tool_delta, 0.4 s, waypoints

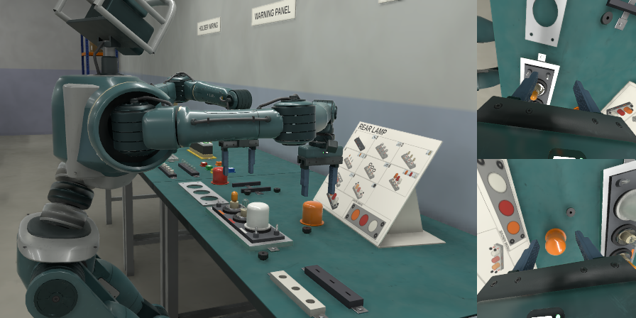R 219 315 1219, 0 100 0, -93 0 -37, 71. L 7 301 1383, 1 100 0, 93 -1 37, 70. Base. Camera 419, 0 19 98, 100 -2 0

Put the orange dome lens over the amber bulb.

R457488520501500500500 L646528500501500500500 B500500500
